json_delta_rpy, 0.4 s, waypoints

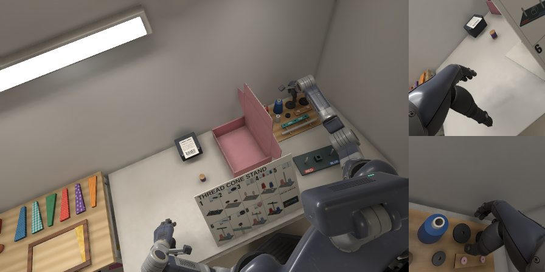R 647 -536 85, 0 0 -100, 82 -57 0, 68, tips 15 5 125, 24 89 125, 6 88 125, -10 40 66, -22 39 60. L 401 381 126, 0 0 -100, -90 43 0, 96, tips 15 12 123, 21 -106 124, 4 -106 125, -13 -107 122, -28 -104 102. Base. Camera 59 242 1151, 54 -20 -82, -56 -81 -18

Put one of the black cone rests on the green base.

{"right": {"position": {"x": 0.8, "y": 1.0, "z": -32.3}, "grip": 0.72, "thumb": {"thumb_x": 0.1, "thumb_y": -0.3, "thumb_z": 0.0}, "index": {"index_x": 0.0, "index_y": 0.2, "index_z": 0.0}, "middle": {"middle_x": 0.0, "middle_y": 0.2, "middle_z": 0.0}, "ring": {"ring_x": 0.0, "ring_y": 0.1, "ring_z": 0.2}, "little": {"little_x": 0.5, "little_y": 0.0, "little_z": 0.3}}, "left": {"position": {"x": 0.1, "y": 0.1, "z": -1.1}}}
